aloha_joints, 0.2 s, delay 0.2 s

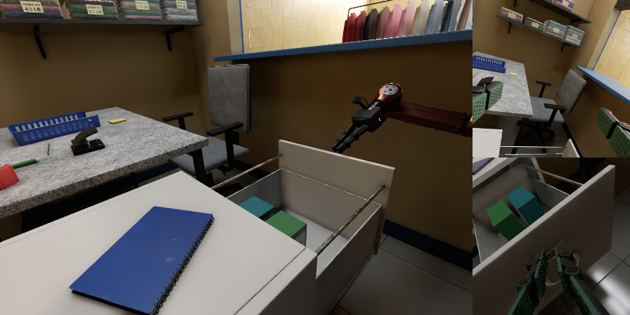R joints 27 43 0 85 -87 77 -58, 643 -235 313, 27 77 -57, 90 -41 -14, 16. L joints 33 76 54 143 -99 81 44, 470 271 804, 95 -30 -7, -29 -95 7, 138. Torso joints 192. Camera 272 553 648, 72 -57 -40, -65 -76 -9
[0.575, 1.320, 0.940, 2.491, -1.727, 1.407, 0.764, 1.00, 0.475, 0.750, 0.002, 1.490, -1.523, 1.339, -1.015, 0.12, 0.192]

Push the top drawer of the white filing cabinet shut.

[0.575, 1.320, 0.940, 2.491, -1.728, 1.407, 0.765, 1.00, 0.475, 0.674, -0.074, 1.531, -1.610, 1.243, -1.009, 0.12, 0.192]
